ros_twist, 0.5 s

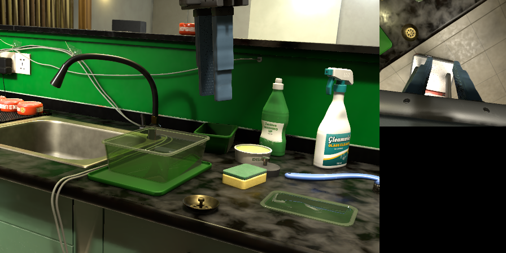R 490 -23 1103, 11 1 -99, 8 -100 0, 44. Camera 258 -625 1180, 30 93 -20, 95 -30 6

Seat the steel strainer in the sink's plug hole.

twist: {linear: {x: 0.038, y: 0.147, z: -0.177}, angular: {x: 0.03, y: -0.26, z: 0.18}}
gripper: {position: 0.025}
